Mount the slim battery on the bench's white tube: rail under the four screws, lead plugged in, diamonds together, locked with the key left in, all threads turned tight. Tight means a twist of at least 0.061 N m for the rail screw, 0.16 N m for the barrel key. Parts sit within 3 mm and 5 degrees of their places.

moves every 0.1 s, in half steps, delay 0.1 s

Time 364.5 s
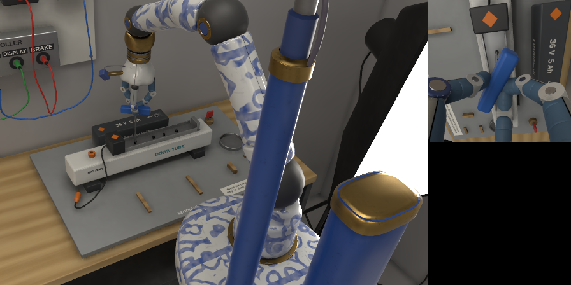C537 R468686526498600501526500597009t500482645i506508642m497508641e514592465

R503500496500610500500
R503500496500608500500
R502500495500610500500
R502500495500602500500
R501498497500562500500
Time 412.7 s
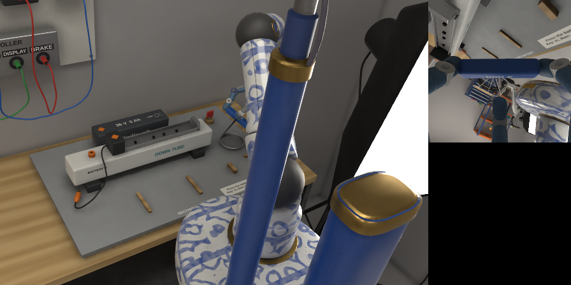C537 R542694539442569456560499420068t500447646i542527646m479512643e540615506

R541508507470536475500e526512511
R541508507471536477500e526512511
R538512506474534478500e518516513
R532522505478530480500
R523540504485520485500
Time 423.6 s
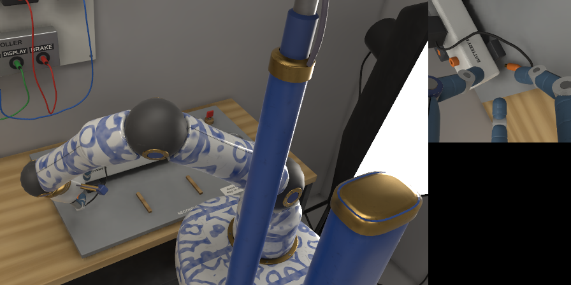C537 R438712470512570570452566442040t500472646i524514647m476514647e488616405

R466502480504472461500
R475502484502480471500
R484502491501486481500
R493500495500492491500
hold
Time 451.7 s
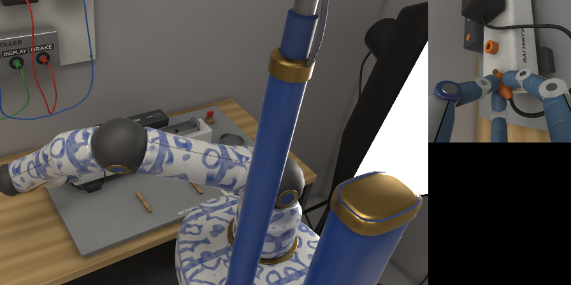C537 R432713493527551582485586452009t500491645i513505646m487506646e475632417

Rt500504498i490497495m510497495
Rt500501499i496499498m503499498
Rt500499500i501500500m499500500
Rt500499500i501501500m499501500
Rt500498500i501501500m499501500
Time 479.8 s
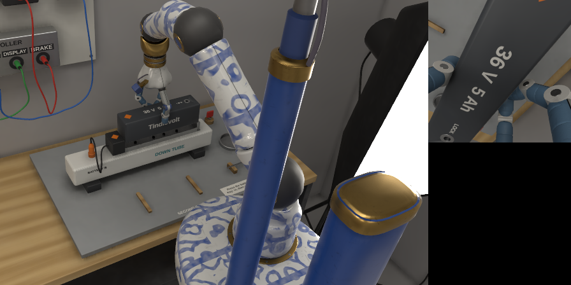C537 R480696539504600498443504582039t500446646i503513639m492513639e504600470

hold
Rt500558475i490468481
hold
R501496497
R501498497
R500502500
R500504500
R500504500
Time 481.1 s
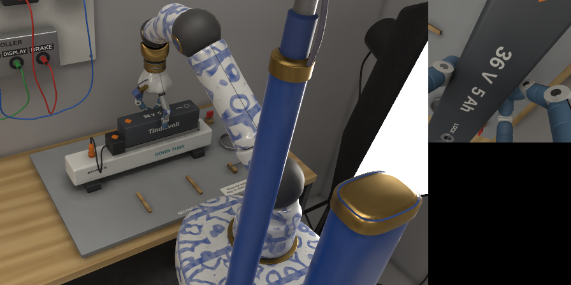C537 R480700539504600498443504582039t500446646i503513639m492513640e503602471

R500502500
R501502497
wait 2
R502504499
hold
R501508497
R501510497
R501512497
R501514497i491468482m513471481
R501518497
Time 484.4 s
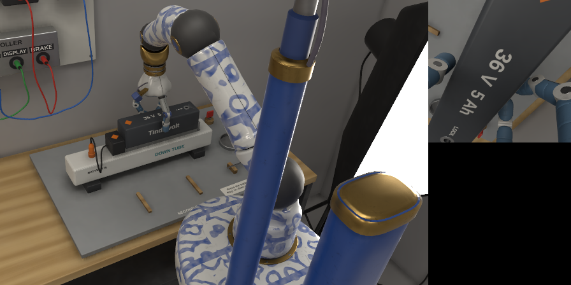C537 R480702539504600499443504582073t500435646i523523644m472523645e503602472

Rt500502500i520504502m484503501
Rt500505500i511502500m492501500
R500498500t500505500i505500500
R500488500t500505500
R500478500t500504500
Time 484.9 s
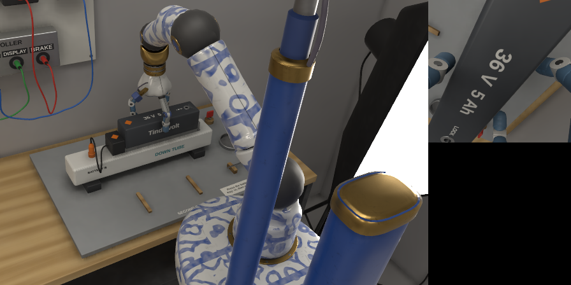C537 R480701539504600499443504582092t500440646i544526646m456526646e503602472

R502464499t500504500
R500454500t500504500
R500460500t500505500
R500472500
R500486500
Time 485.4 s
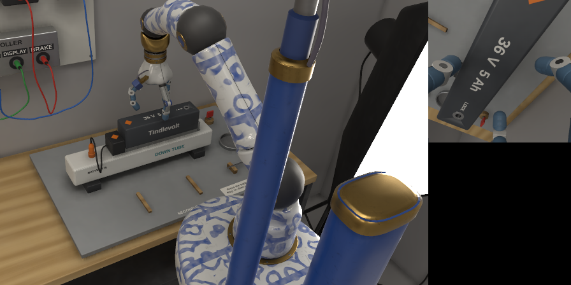C537 R480692539504600499443503582088t500446646i545526646m456526646e506599470

hold
hold
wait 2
R507500508500506500500t500503500i497498500m503498500
R515500519501514502500t500509500i493496500m507495500
R528500535501524502500t500512500i489494500m511494500
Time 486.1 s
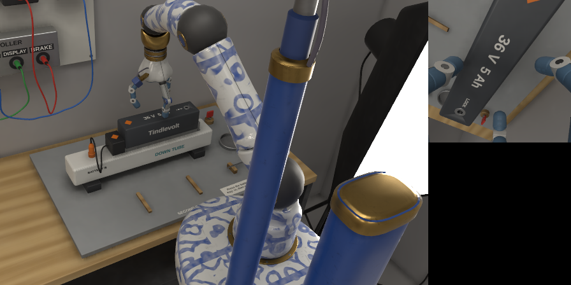C537 R481691540504600499446503584084t500449646i543525646m457525646e506599471

R540500548501534502500t500512500i490494500m510494500
R553500562503544501500t500511500i490494500m510494500
R559498570503552501500t500511500i490494500m510494500
R562500575504554503500t500511500i490494500m510494500
R563502577504554503500t500504500i494497499m505497499e508534552
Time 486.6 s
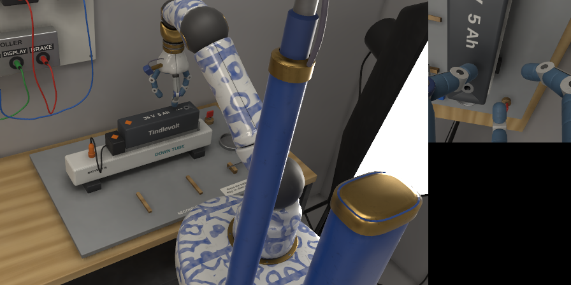C537 R494690556503600499483502599048t500468646i528516647m472516646e508605482

R564502574502554504500t500518493i477487489m523487489e510540556
R560506572502550504500t500503500i497499500m503499500
R555516566501542502500t500510497i488493495m512493495
R548528558503532501500t500521489i476486483m524486483
R541544550503520501500t500496502i507504503m493504503
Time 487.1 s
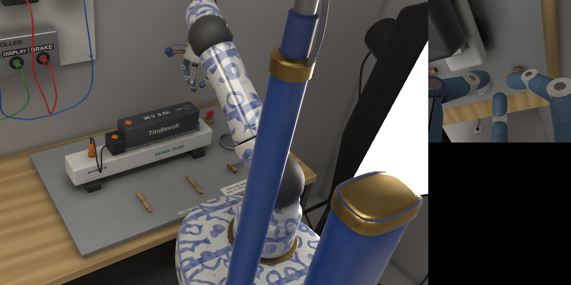C537 R510693575500600499528501596014t500482643i512507642m488507642e513617497

R537558541503510501500m485509508
R532566537i515510508
R527568533
R524560530500500500500t500498501
R521550525
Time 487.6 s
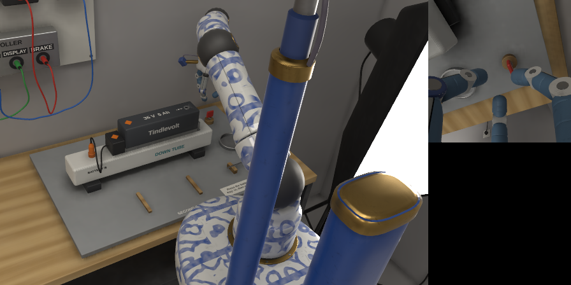C537 R518708585500600500535500594032t500476646i521512646m479512646e518628506

R514536517
R508522510
R505510504
hold
hold
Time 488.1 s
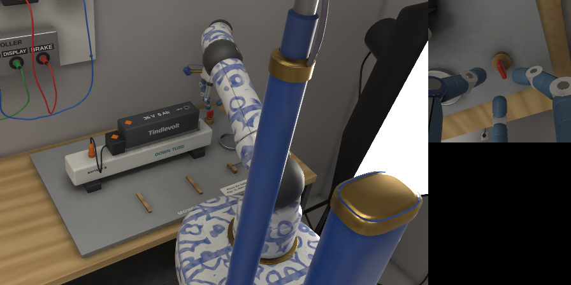C537 R522717590500600499535501594034t500475647i521512647m479512646e521635511

hold
hold
R500508500
R500518500
R503528501500498500500
R503536501t500501500i499500500
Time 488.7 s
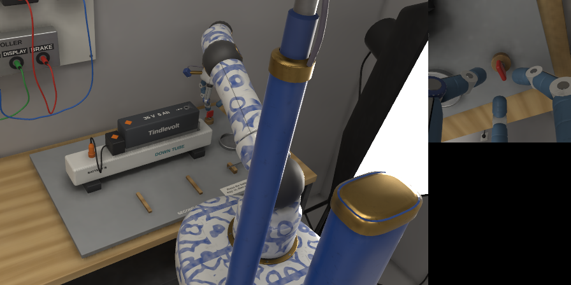C537 R522720590500600500535501594034t500475647i521512647m479512646e521637512

R500536500500498500500m501500500
R500530500t500501500
R502524499
R502516499
R500508500
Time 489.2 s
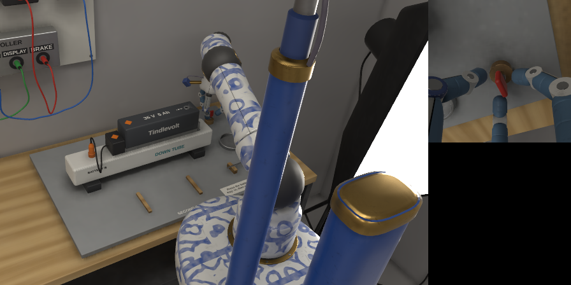C537 R522728590500600499534501594032t500476647i521512646m480512646e521641513

hold
hold
Rt500503500i498498500m502499500
Rt500506500i496497500m504497500
hold
Rt500506500i496498500m504497500
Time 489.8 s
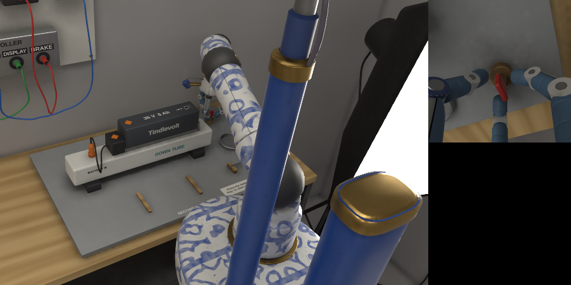C537 R522729590500600500534501594025t500480647i518510647m482511646e521641513

Rt500505500i496498500m504498500
Rt500505500i496498500m504498500
Rt500506500i496497500m504498500
Rt500505500i496497500m504498500
Rt500506500i495497500m504497500
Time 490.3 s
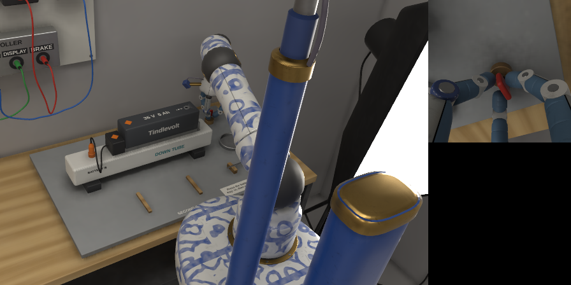C537 R522729590500600500534501594012t500488647i513507647m487508647e521641513

Rt500500499i500500499m505497500
Ri500500499m505497500
Rm506497499
Rm506497499
Rt500509496i488493494m512494493
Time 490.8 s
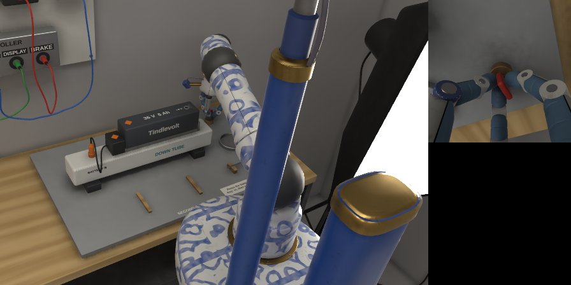C537 R522729590500600500534501594008t500488646i514508647m492504647e521641513

Rt500525484i468482475m530484473
Rt500536470i457476452m541478449
Rt500531476i460478459m538480458
Rt500528479i463479464m536482462
Rt500531475i461476458m539481455
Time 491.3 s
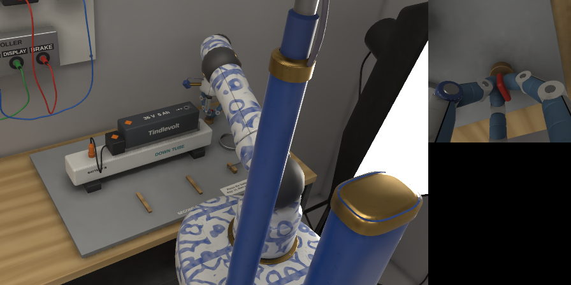C537 R522729590500600499534501594001t500493644i510507645m494501645e521641513

Rt500534470i459475451m541479448
Rt500535468i458474448m542479444
hold
R498496501m542479445
R498490501t500534469
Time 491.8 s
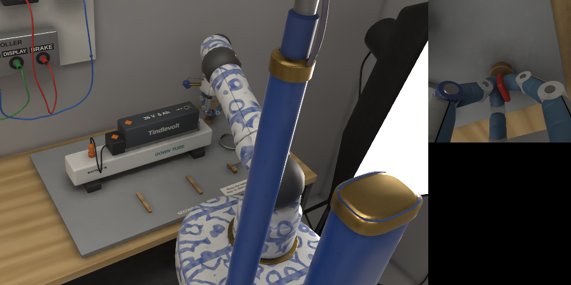C537 R522729590500600499534501594000t500494644i510507645m494500645e521641513

R500482500
R500474500501498502500
R498460496500492500500
R496448493500484500500t500531474i461476456m539480453e493472488
R494430489500472500500t500527480i465478466m536482463
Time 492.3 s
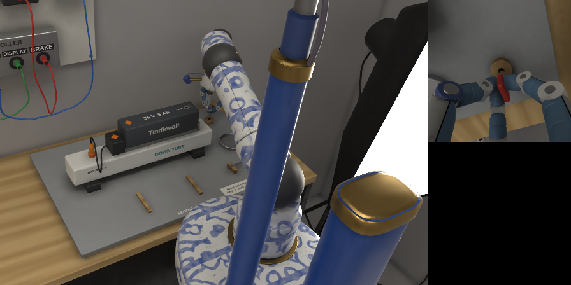C537 R522721589500600500530500596000t500494643i510507645m494501645e520636511

R494418485500460500500t500525481i466479468m534483465
R492408482500452500500t500527479i465477465m536482462
R491404480500450500500t500530475i461476458m539480455
R491402480497448499500t500533471i459474452m541479448
R490406478497448499500t500535469i458474449m542479445
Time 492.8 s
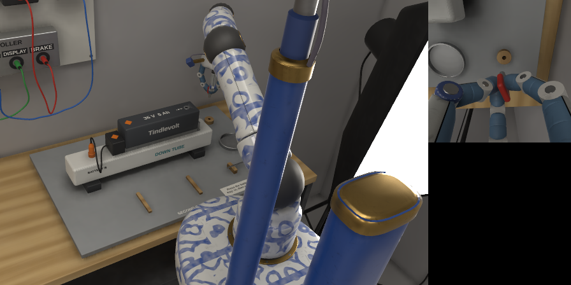C537 R519697585499600501489499599000t500493644i510507645m494500645e521620504

R486420471500448500500
R481438462500446500500
R476462449499446498500t500534469e487454457
R472482440499446498500e483452448
R468494433497446499500
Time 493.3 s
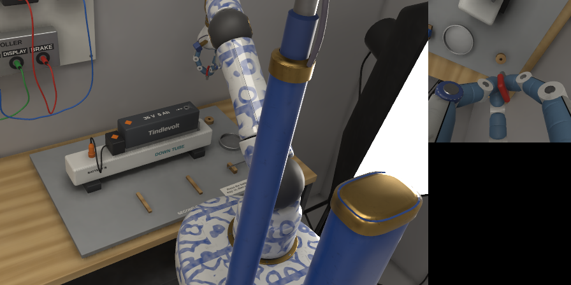C537 R514681574499600500441499581000t500494643i509507645m494500645e520606492

R468502431497446499500
R468504431499446498500
R466502430499446498500
R469500435498450501500
R474502444498456501500
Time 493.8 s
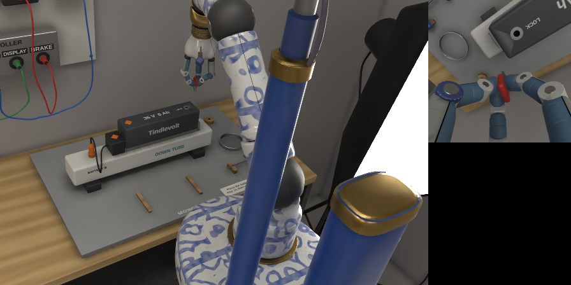C537 R505681555500600500409500541000t500494643i509507645m494500645e521595477

R480502461499468498500
R488500475499480498500t500531474i461475457m539480453
R494500489t500527480i465477466m536482463
R498500496498498501500t500525482i467478469m534483466
Ri467478468
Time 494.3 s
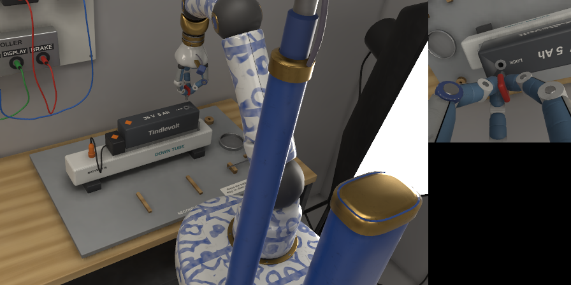C537 R502681547500600500402500520000t500494644i510507645m494500645e522592473

hold
Rt500526481
hold
R501500502
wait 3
R502504499502502499500
R503510501502506499500
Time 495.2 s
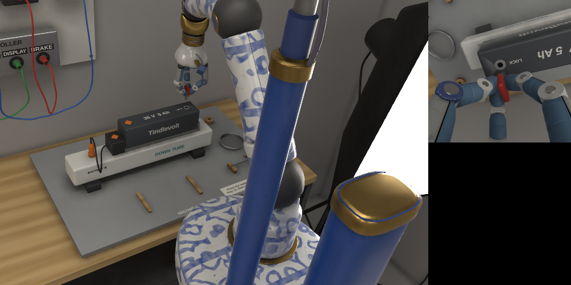C537 R502682547500600499402500520001t500493644i510507645m494500645e522592473

R502516499502510499500
R502520499502512499500
R502518499502510499500
R502514499502508499500
hold
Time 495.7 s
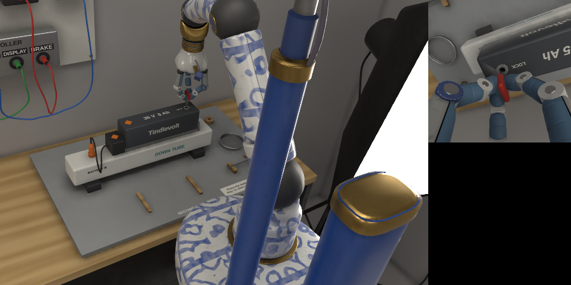C537 R502686547501600501404501529001t500493644i510507645m494500645e521593474

hold
hold
R500502500
R500504500
R500506500
R500506500
